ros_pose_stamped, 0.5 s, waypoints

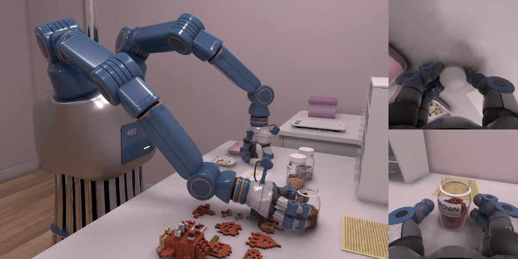R 750 -195 44, 96 22 -15, 22 -98 0, 62, tips 0 -43 116, 15 41 117, -15 41 117. L 549 165 21, 1 0 -100, 85 -52 0, 35, tips 0 32 115, 17 -26 117, -18 -26 117. Camera 840 -897 359, -44 87 -22, 89 45 2
right_pose: {position: {x: 0.7504, y: -0.1946, z: 0.0436}, orientation: {x: -0.755, y: -0.086, z: -0.646, w: 0.071}}
right_gripper: {position: 0.0616}
right_thumb: {thumb_x: 0.0000, thumb_y: -0.0429, thumb_z: 0.1161}
right_index: {index_x: 0.0151, index_y: 0.0414, index_z: 0.1175}
right_middle: {middle_x: -0.0151, middle_y: 0.0412, middle_z: 0.1173}
left_pose: {position: {x: 0.5494, y: 0.1646, z: 0.0213}, orientation: {x: 0.872, y: 0.489, z: 0.002, w: 0.001}}
left_gripper: {position: 0.0353}
left_thumb: {thumb_x: 0.0000, thumb_y: 0.0321, thumb_z: 0.1147}
left_index: {index_x: 0.0175, index_y: -0.0259, index_z: 0.1166}
left_middle: {middle_x: -0.0179, middle_y: -0.0256, middle_z: 0.1165}

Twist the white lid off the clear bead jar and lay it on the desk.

right_pose: {position: {x: 0.7312, y: -0.1984, z: 0.0475}, orientation: {x: -0.755, y: -0.086, z: -0.646, w: 0.071}}
right_gripper: {position: 0.0668}
right_thumb: {thumb_x: 0.0000, thumb_y: -0.0457, thumb_z: 0.1161}
right_index: {index_x: 0.0148, index_y: 0.0441, index_z: 0.1174}
right_middle: {middle_x: -0.0151, middle_y: 0.0439, middle_z: 0.1172}
left_pose: {position: {x: 0.5485, y: 0.1644, z: 0.0361}, orientation: {x: 0.872, y: 0.489, z: 0.001, w: 0.000}}
left_gripper: {position: 0.0695}
left_thumb: {thumb_x: 0.0000, thumb_y: 0.0463, thumb_z: 0.1161}
left_index: {index_x: 0.0145, index_y: -0.0432, index_z: 0.1171}
left_middle: {middle_x: -0.0144, middle_y: -0.0437, middle_z: 0.1171}
